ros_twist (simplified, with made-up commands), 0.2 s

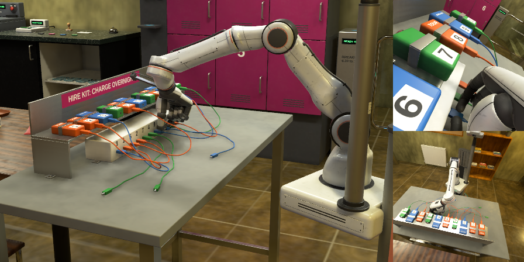R 701 208 846, 12 6 -99, 35 -94 -2, 2, tips 26 49 155, 27 81 156, 9 64 89, -14 61 79, -31 59 72. Base. Camera -797 1453 1401, 70 -66 -28, -68 -73 0

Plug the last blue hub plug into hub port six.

twist: {linear: {x: 0.015, y: 0.009, z: -0.010}, angular: {x: 0.07, y: -0.22, z: -0.04}}
gripper: {position: 0.001}
thumb: {thumb_x: 0.000, thumb_y: 0.000, thumb_z: 0.000}
index: {index_x: 0.000, index_y: 0.000, index_z: 0.000}
middle: {middle_x: 0.000, middle_y: 0.000, middle_z: 0.000}
ring: {ring_x: 0.000, ring_y: 0.000, ring_z: 0.000}
little: {little_x: 0.000, little_y: 0.000, little_z: 0.000}
cmd_vel: {linear: {x: 0.000, y: 0.000}, angular: {z: 0.00}}
